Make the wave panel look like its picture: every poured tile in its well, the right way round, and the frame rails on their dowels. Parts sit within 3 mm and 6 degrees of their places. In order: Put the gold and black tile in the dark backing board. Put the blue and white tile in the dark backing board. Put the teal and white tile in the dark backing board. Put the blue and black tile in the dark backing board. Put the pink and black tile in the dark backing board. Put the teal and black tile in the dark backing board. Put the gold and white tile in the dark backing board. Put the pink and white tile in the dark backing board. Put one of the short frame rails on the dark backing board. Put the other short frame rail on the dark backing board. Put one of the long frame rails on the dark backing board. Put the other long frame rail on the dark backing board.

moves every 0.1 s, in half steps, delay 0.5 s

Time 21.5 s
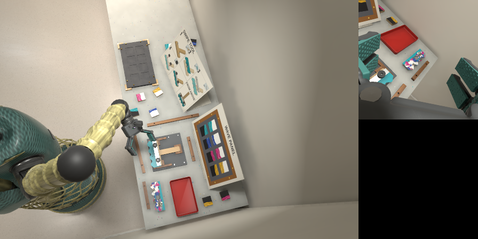C570 R481832326553544427428478435112e434720286

hold
B500500503
B500500510
B500500520
R499500503 B500500531
B500500541
R498500504 B500500549
R498498504 B500500557
B500500564
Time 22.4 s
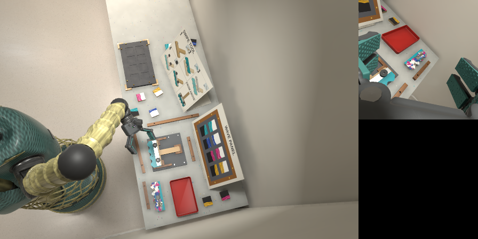C570 R480832333556544429431478432112e435720290

R499500503 B500500570
B500500575
B500500578
R498498501 B500500579
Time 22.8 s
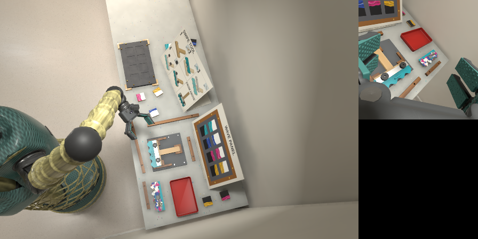C570 R477832355564544437440478423112e438720308

B500500581
B500500580
B500500578
B500500573
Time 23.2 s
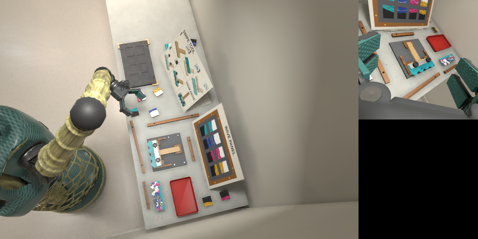C570 R465832391577544453459477412112e437720336

B500500569
B500500563
B500500556
B500500547
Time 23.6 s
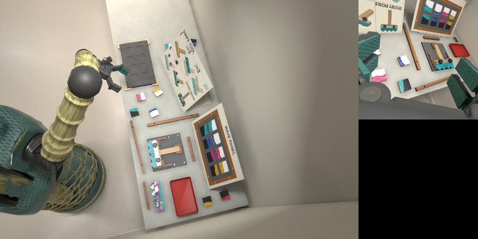C570 R440832429586544475484477404112e430720365

R501500497 B500500539
R502500496 B500500529
B500500519
B500500509
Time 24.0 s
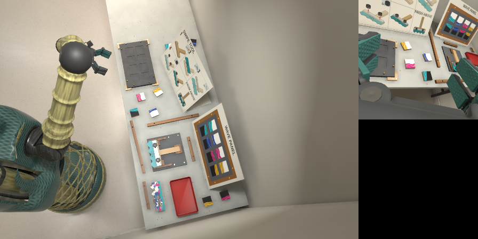C570 R420832448589544490500477403112e419720386

R503500498 B504500502
B513500499
B524500499
B533500499
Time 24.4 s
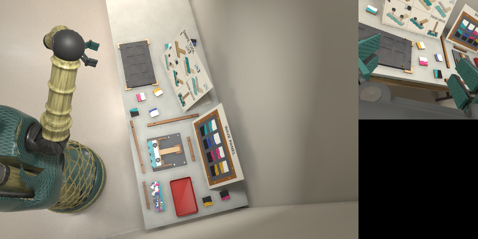C570 R407832457590544498509477403112e412720395

B542500499
B551500500
B558500500
R499502505 B562500499
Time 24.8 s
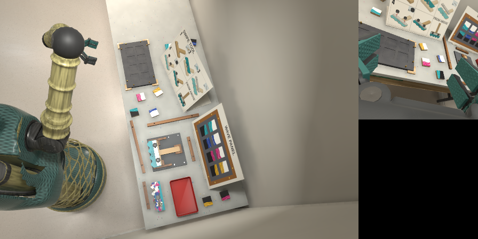C570 R408831462590544499509478403112e413720401

B566500499
B567500500
B567500500
B565500500
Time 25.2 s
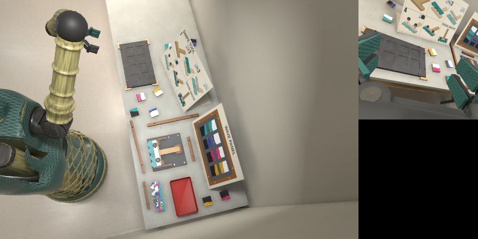C570 R409832483590544499509478403112e414720422

B560500500
B555500500
B547500500
B538500500
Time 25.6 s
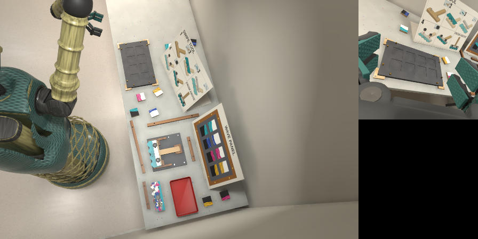C570 R411832512590544498509478403112e415720451

B529500500
B518500500
B508500499
B502500496
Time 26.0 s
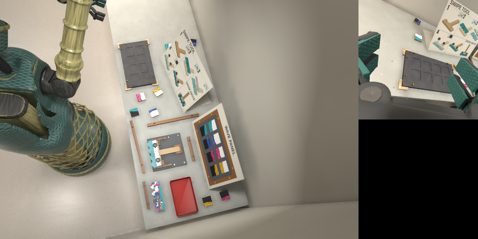C570 R412832536590544498509477403112e416720474

B500500489
B499500481
B499500473
R501500497 B499500465
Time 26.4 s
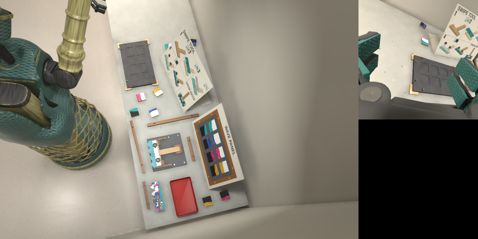C570 R413832545590544498509477403112e417720483

R501498497 B499500457
B500500450
B500500444
R502500499 B500500438
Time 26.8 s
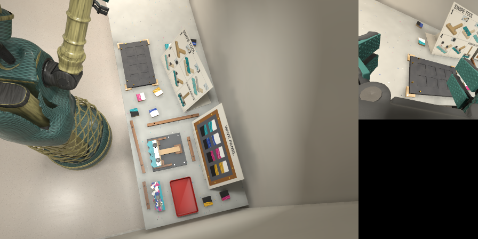C570 R420832540590544493504477403112e421720478

B500500434
B500500429
B500500425
B500500421
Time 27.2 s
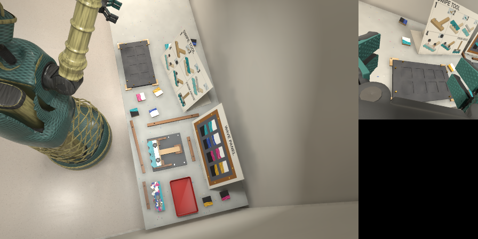C570 R441832520587544478487477403112e430720461

R499500498 B500500420
B500500417
B500500417
B500500417
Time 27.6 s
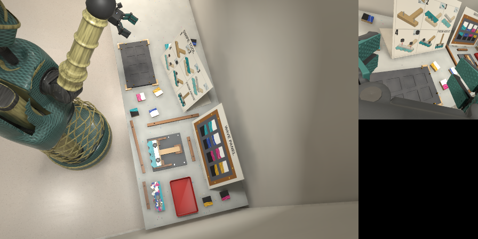C570 R463832490580544460466478409112e440720436

B500500418
B500500419
B500500423
B500500426
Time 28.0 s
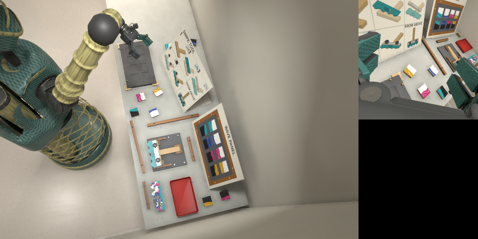C570 R479832452568544441445478420112e443720406

B500500430
B500500434
B500500439
R499498503 B500500446
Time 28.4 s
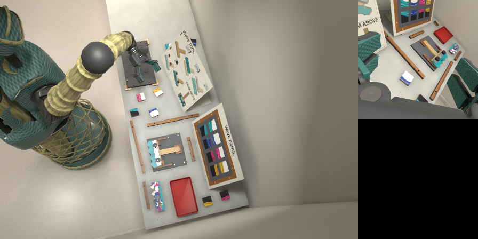C570 R485832416554544428429478433112e439720375

B500500453
B500500459
R499500503 B500500467
B500500475
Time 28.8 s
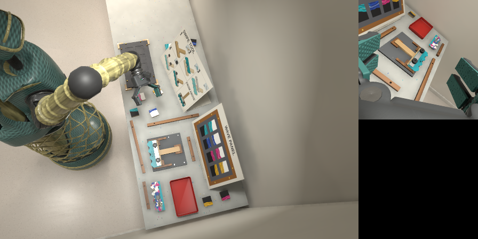C570 R483832379537544418416478451112e430720352

B500500483
R500500504 B500500491
hold
hold
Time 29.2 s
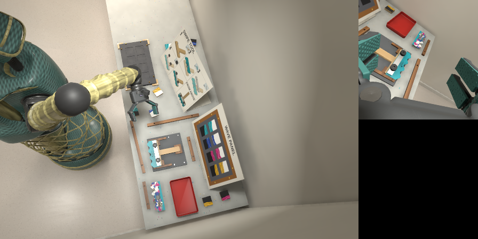C570 R479832362528544414411478460112e422720339

hold
hold
R515506486502500499500
R533516469504502500460
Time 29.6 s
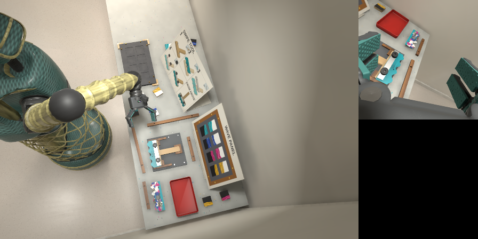C570 R478832357525544414410478463112e420720335

R550526451507504500460e520524455
R565532438509504499460e524532443
R572536429511504498471e524536439
R574538428510502497500e523536442
R576538429510502497500e522538443
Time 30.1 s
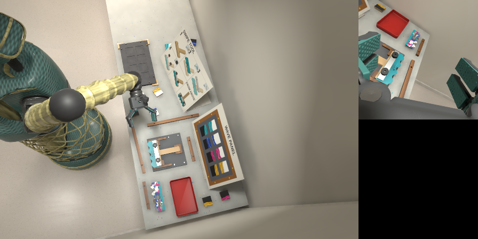C570 R481833354524545414410478463111e422721333

R575536430511504498500e520540444
R574536428511504498500e519540447
R575536427510502497500e519540449
R575536430511502496500e518542452
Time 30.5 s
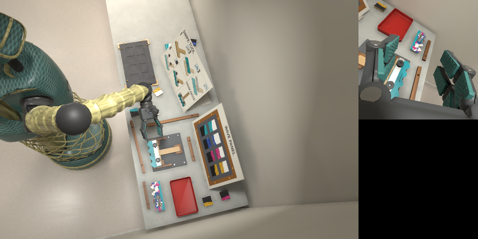C570 R496841339522551417408482465070e427729321

R576536429511502496500e517544455
R576536429510502497500e519546458
R575536427510502497500e520546463
R576536429510502497500e521548464
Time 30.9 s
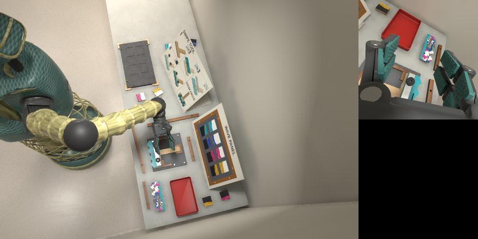C570 R511848325519556420407485467070e432738309

R576536429510500497500e520550467
R576536429511500496500e521550469
R576536429511502496500e523552472
R576534429510502497500e524554478
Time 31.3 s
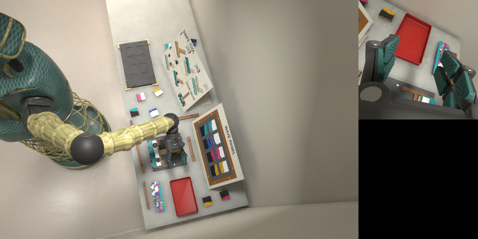C570 R529857306518563424406490469070e436748301

R576536429510500497500e525558480
R574536433511500496500e526558485
R569536436509502495500e526560489
R561540443507500496500
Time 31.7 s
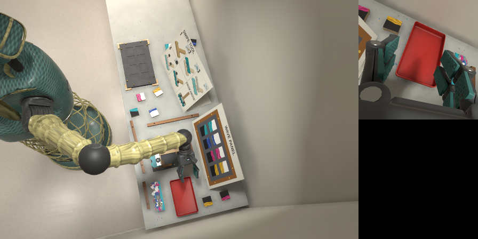C570 R545865290518568429405494470070e441759294

R554542454507500496500
R535538470505500497500
R518528487
R506514499501498497500
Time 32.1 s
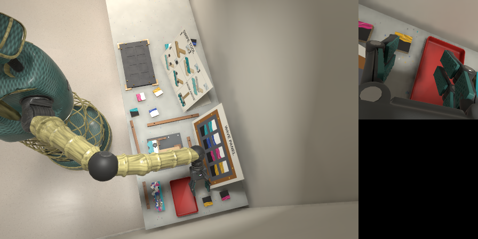C570 R559873276517573434404497471070e448773292

hold
hold
R499498503
hold
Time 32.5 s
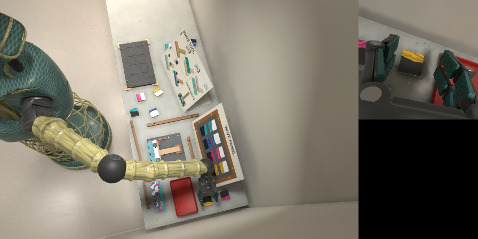C570 R569882267517575436404499472070e453782292

hold
R498496501
R497494499
hold
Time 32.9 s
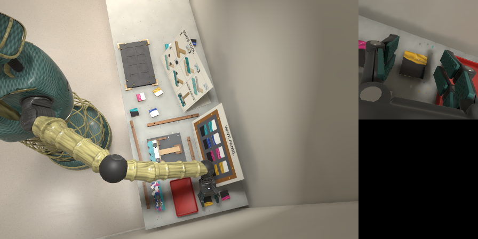C570 R569883267519575437404500472070e453782292

R498498501
hold
hold
R502512492
R504528484e506524494
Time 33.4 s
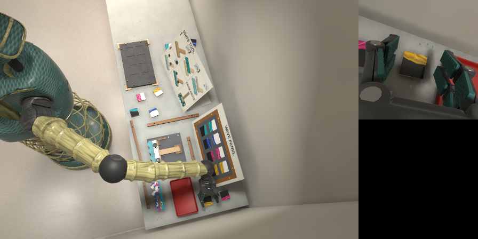C570 R569883267519575437404500472070e453782292

R503536486
R501532495500498500500
R500516500
R498502501
hold
R498500501500500500470
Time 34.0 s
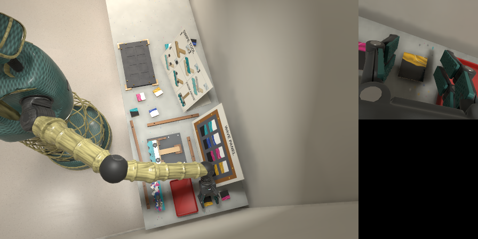C570 R570888264519575437404500472070e454786292

hold
hold
hold
hold
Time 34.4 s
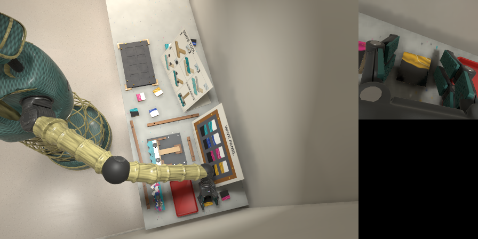C570 R570890264519575437404500471070e455787292

hold
R498476504
R495454508
R485436525500496500500e475460485
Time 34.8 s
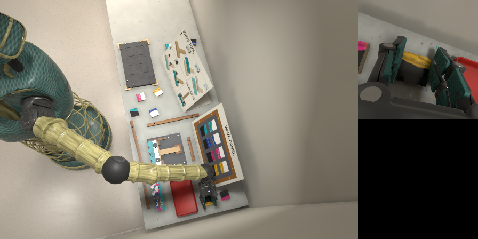C570 R570891264519575437404500471049e455787292

R472434547500490500500
R460446566500486500500
R452466580500482500500e463446489
R448484589500480500500e466456490
R445494591501480502500e474462495
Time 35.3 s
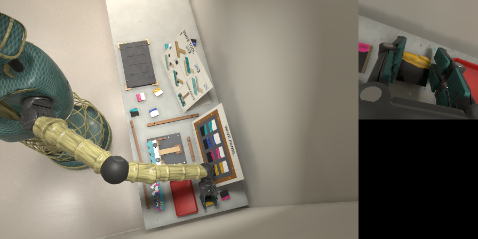C570 R569883266520575437405500470049e452782290

R443498592501480502500e477462500
R443498595501480502500e480466502
R443500595501480502500e483472503
R444500594501480502500e485474506
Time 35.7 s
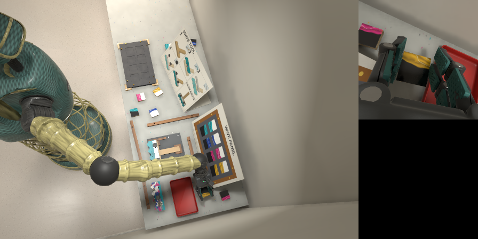C570 R561875280528575440409501459049e443770288

R444500594500480500500e487474510
R443500592500480500500e491476512
R444500594501478502500e494476513
R443500595501478502500e496478516
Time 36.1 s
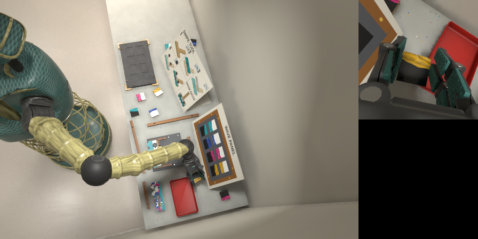C570 R547874302537575445417500444049e438762288

R444500594501480502500e499480522
R443500592501480502500e500482523
R444498594500478500500e502480527
R444498594500478500500e506482529
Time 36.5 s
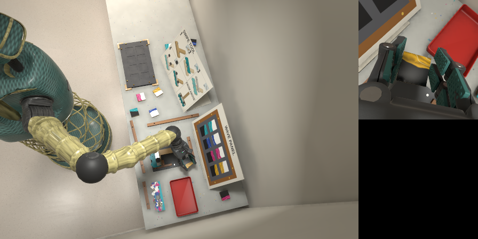C570 R537875320545575451426500433049e436757290

R444500594501478502500e508484533
R445500591501480502500e509484534
R445500591500480500500e511486538
R445500591500480500500e511486542
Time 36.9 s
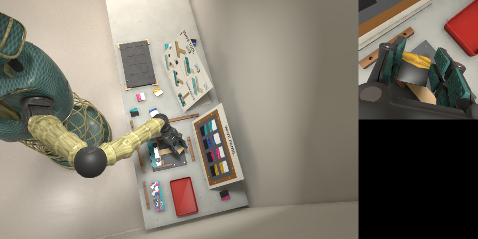C570 R524875343553575459439500421049e436752296

R444500594501478502500e512486547
R444500594501478502500e513486548
R443500592500478500500e515488552
R445500591500480500500e517490555
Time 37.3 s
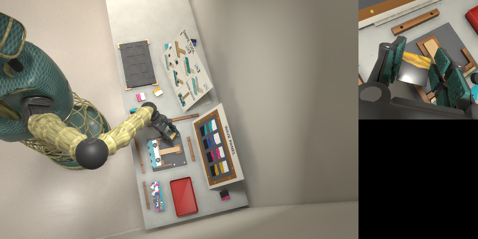C570 R512875363558575468452500412049e439749304

R447500590503480501500e514488559
R445500591501478502500e514490562
R445500591500478500500e512492563
R445500591500478500500e512494567
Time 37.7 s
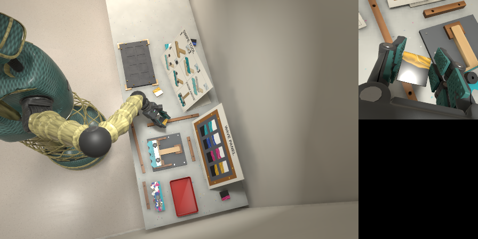C570 R501875382562575476465500406049e442745315

R446498593500478500500e510494568
R444500594501480502500e510494571
R445500591503480501500e505496571
R445500591502478499500e504496572
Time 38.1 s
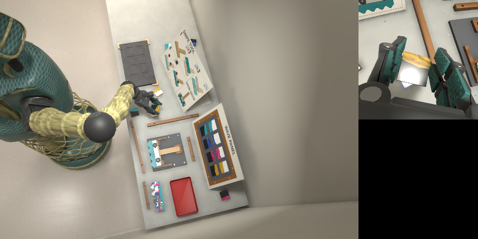C570 R488875404565575488482500402049e445743329

R445500591500478500500e504498572
R445500591501478502500e502500573
R449504586501480502500e501502572
R451510583500480500500e503508571
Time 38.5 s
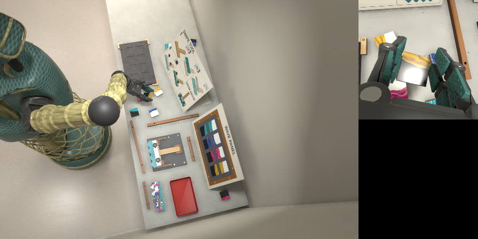C570 R476875425566575498497500400049e447742346

R457520572500482500500e507518566
R465532558500486500500e512526563
R481536535503492501500
R494530513
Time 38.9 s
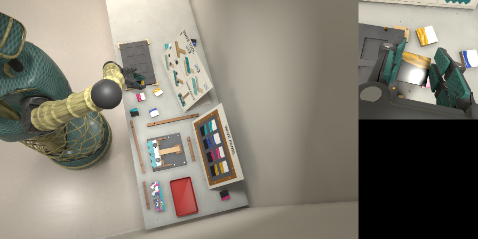C570 R466875442566575507512500401049e448741363

R500516500
R499504498
hold
hold
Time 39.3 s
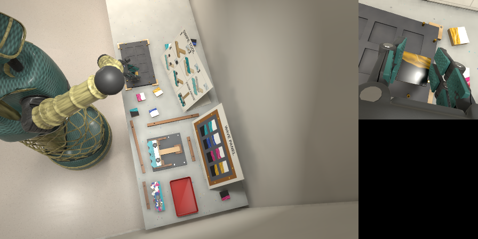C570 R457880457564575514523499403049e450746376

R502500499
hold
R502502499
R502502499
